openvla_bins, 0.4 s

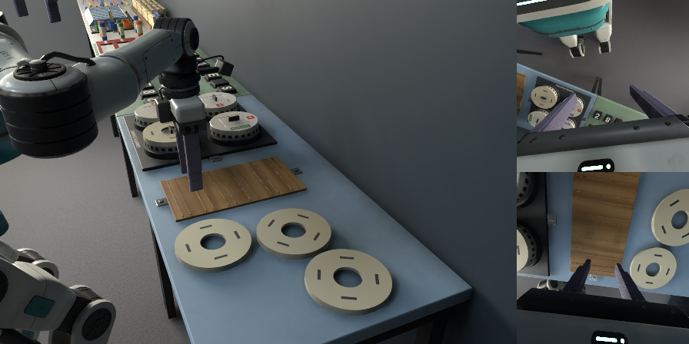R -128 6 847, 2 86 52, 37 47 -80, 58. L -520 -373 1049, 2 86 50, -81 -28 52, 128. Base. Camera 483, -2 -86 -51

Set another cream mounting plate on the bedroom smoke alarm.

150 171 80 127 126 128 116 128 128 128 128 128 128 255 128 128 128
